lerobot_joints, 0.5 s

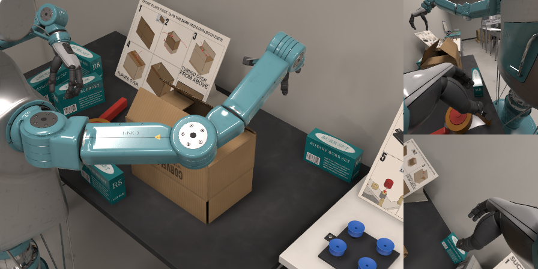R joints 94 51 -57 60 89 -67 -21, 659 -391 1150, 21 10 -97, 88 42 23, 63, tips 15 8 125, 21 85 125, 4 86 125. L joints 43 49 -31 119 109 -87 -9, 316 151 1000, -52 -17 -83, -25 97 -4, 47, tips 15 -16 124, 21 -77 126, 4 -78 125. Torso joints 303. Base. Camera -342 -1139 1984, 53 56 -64, 73 -68 0
{"right_j1.pos": 94.1, "right_j2.pos": 50.8, "right_j3.pos": -57.0, "right_j4.pos": 59.7, "right_j5.pos": 89.0, "right_j6.pos": -67.3, "right_j7.pos": -20.8, "right_grip.pos": 65, "right_thumb_x.pos": 14.8, "right_thumb_y.pos": 8.1, "right_thumb_z.pos": 124.6, "right_index_x.pos": 21.1, "right_index_y.pos": 85.3, "right_index_z.pos": 125.5, "right_middle_x.pos": 3.9, "right_middle_y.pos": 86.0, "right_middle_z.pos": 125.2, "left_j1.pos": 43.0, "left_j2.pos": 48.9, "left_j3.pos": -31.5, "left_j4.pos": 118.7, "left_j5.pos": 108.6, "left_j6.pos": -87.5, "left_j7.pos": -9.1, "left_grip.pos": 49, "left_thumb_x.pos": 15.1, "left_thumb_y.pos": -15.6, "left_thumb_z.pos": 124.5, "left_index_x.pos": 20.9, "left_index_y.pos": -77.4, "left_index_z.pos": 125.8, "left_middle_x.pos": 4.3, "left_middle_y.pos": -77.5, "left_middle_z.pos": 125.3, "t1.pos": 303.5, "forward.pos": 0.0, "left.pos": 0.0, "turn_left.pos": 0.0}

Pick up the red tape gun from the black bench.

{"right_j1.pos": 94.1, "right_j2.pos": 50.8, "right_j3.pos": -57.0, "right_j4.pos": 59.7, "right_j5.pos": 89.0, "right_j6.pos": -67.3, "right_j7.pos": -20.8, "right_grip.pos": 66, "right_thumb_x.pos": 14.9, "right_thumb_y.pos": 7.9, "right_thumb_z.pos": 124.6, "right_index_x.pos": 21.1, "right_index_y.pos": 85.2, "right_index_z.pos": 125.5, "right_middle_x.pos": 3.9, "right_middle_y.pos": 86.1, "right_middle_z.pos": 125.2, "left_j1.pos": 50.5, "left_j2.pos": 36.7, "left_j3.pos": -37.9, "left_j4.pos": 84.6, "left_j5.pos": 101.1, "left_j6.pos": -93.5, "left_j7.pos": -30.8, "left_grip.pos": 48, "left_thumb_x.pos": 15.2, "left_thumb_y.pos": -15.5, "left_thumb_z.pos": 124.5, "left_index_x.pos": 21.0, "left_index_y.pos": -77.2, "left_index_z.pos": 125.3, "left_middle_x.pos": 4.3, "left_middle_y.pos": -76.9, "left_middle_z.pos": 124.9, "t1.pos": 303.4, "forward.pos": 0.0, "left.pos": 0.1, "turn_left.pos": 0.0}
